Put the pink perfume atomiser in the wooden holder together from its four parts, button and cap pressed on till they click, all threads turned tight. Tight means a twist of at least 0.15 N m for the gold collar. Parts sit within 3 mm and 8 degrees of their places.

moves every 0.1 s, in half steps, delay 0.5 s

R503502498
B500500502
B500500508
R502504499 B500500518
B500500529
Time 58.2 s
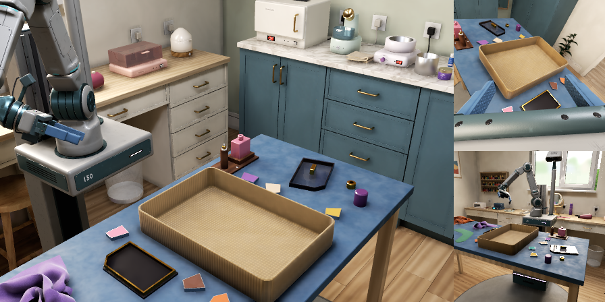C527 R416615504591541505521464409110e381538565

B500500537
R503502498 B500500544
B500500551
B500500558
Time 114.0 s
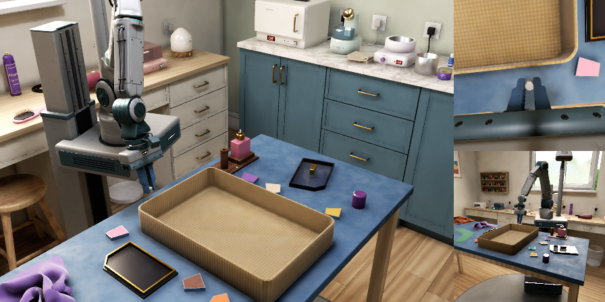C527 R448667532519597484433500425013e439541586

R577504589503464501500
R578504586503464501500
R577504589502464499500
R576504591502464499500
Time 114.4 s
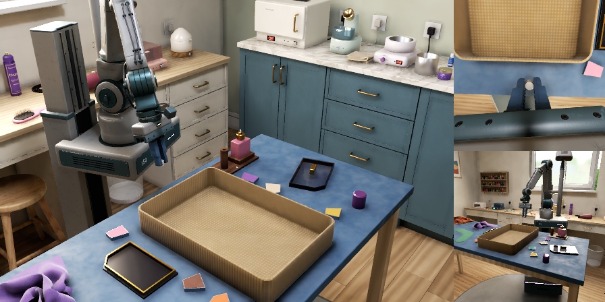C527 R458654545519597487446499416013e426535603

R574502592502464499500
R576504591502464499500
R578504591503464497500
R578506591503464497500
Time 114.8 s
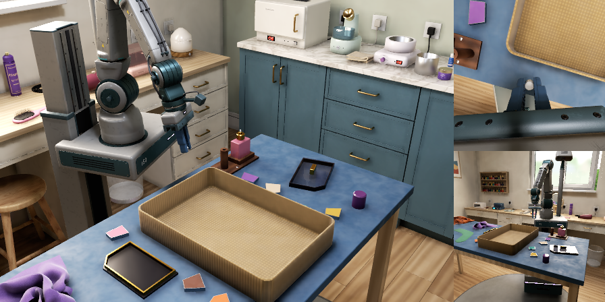C527 R473654564520598493470499405013e423534607

R578508591503464497500
R575512590501466496500
R566514576501470496500
R551512558501476497500
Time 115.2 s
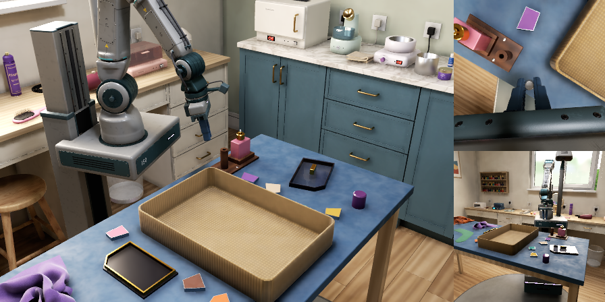C527 R488654584521598499496500400013e426534609

R531508531501488497500
hold
hold
hold
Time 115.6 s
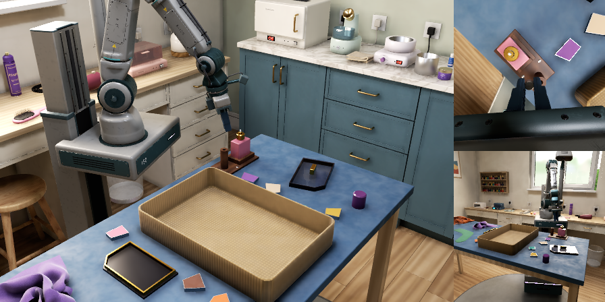C527 R503655603522597505522500402013e435536612

hold
hold
R503504497
R503506497
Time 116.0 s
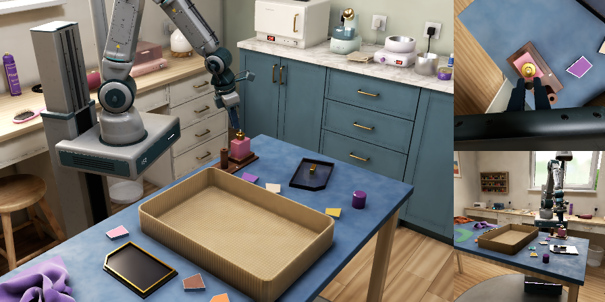C527 R508656609523597507529500404013e440537614

hold
hold
hold
R519508506
R534514511
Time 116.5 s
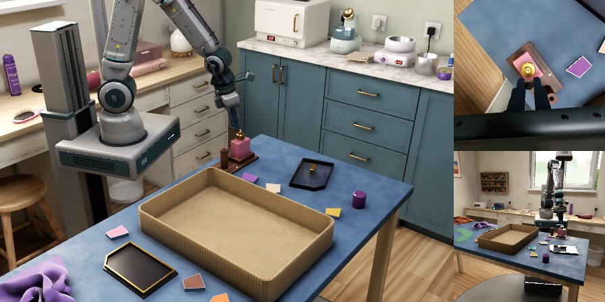C527 R508656609523597507529500404013e440537614

R529518509
R513518502
R504522499
R504528499
R506536498
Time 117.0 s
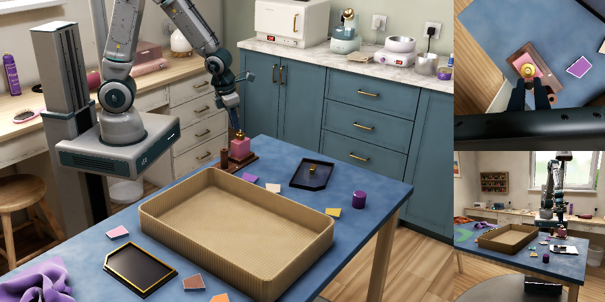C527 R509657610523597507529500404013e442537614

R506544500
R506538500
hold
hold
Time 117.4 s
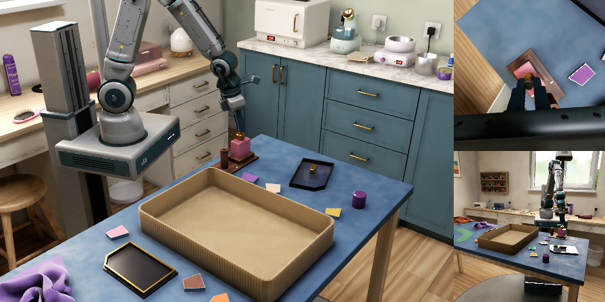C527 R512660611523597507529500404013e447539614

R504528499
R504516499
R501504497
R501500497
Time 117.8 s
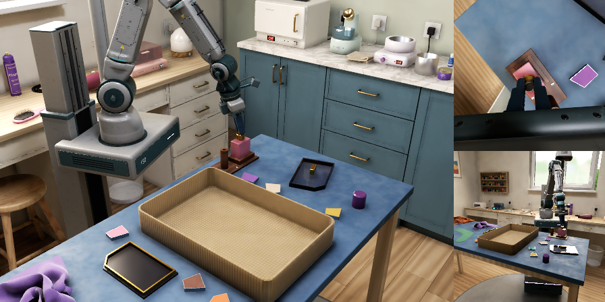C527 R512662611525597507529500404013e449540614

hold
hold
hold
R502496499
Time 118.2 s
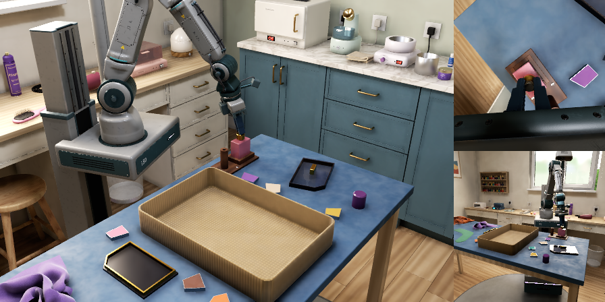C527 R512662611524597507529500404013e449540614

R502492499
hold
R503500497
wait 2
R501510497
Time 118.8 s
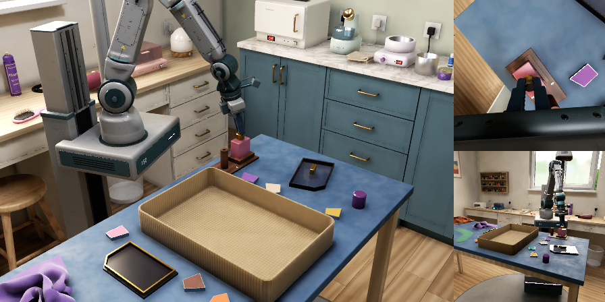C527 R512662611523597507529500404013e448539614

R501516497
R502514499
hold
hold
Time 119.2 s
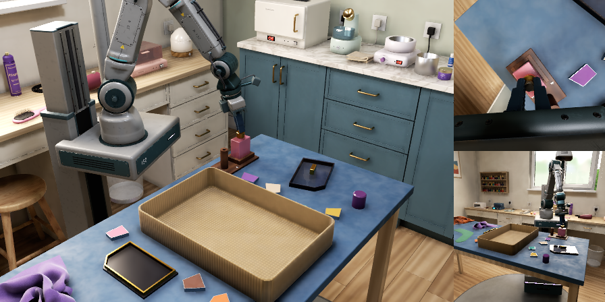C527 R512661611523597507529500404013e447539614

R503504497501498502540
R503504497500498500540
R504504499500500500536
R502504499
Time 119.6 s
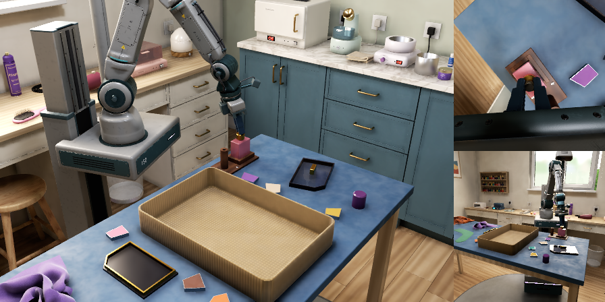C527 R512662611523597507529500404013e449540614

hold
hold
R504488499
R504458499
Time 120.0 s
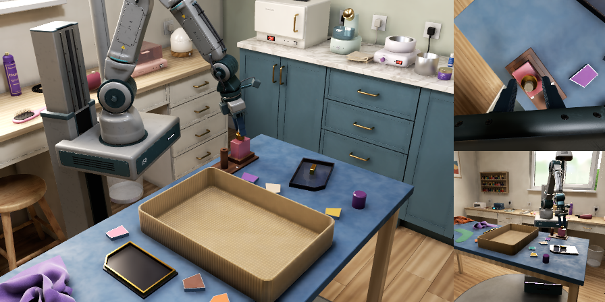C527 R512662611523597507530500405053e449540614

R518442485500502500500
R541450461499506498500
R569474443499510496500
R582498434499512496500
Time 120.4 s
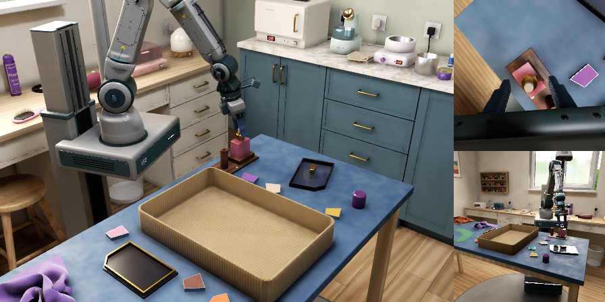C527 R512663611523597507529500404060e449540614

R585510430501512496500
R586514428501512496500
R585514429500512494500
R585514430500512494500
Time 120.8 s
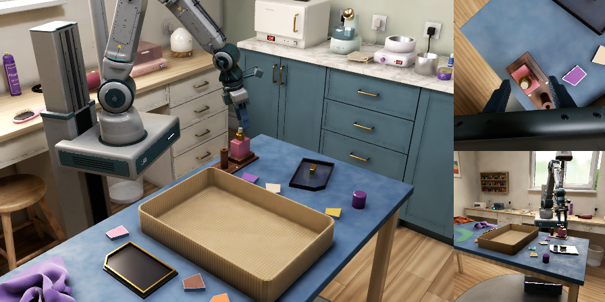C527 R514653609524597507529500404060e444538614

R585514430500512494500
R587514428498512494500
R585514429498512494500
R585514430500512494500
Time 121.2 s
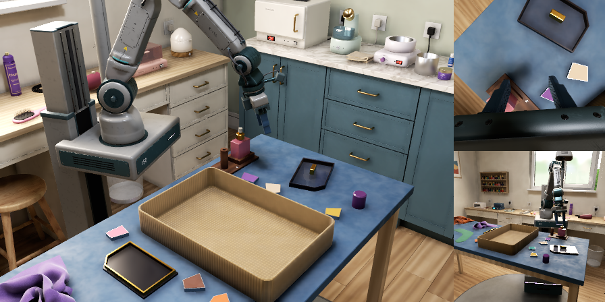C527 R533652594527596505519499402060e457543611

R587514430502512493500
R587514430500510494500
R587514430500510494500
R587514430500512494500
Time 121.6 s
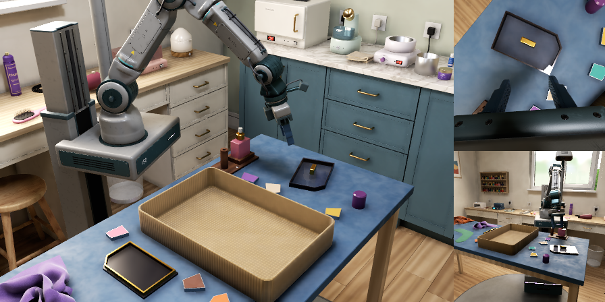C527 R549654581531595503512499401060e471552606

R587514428500512494500
R589516429501512491500
R586526432501512491500
R583542436500510494500
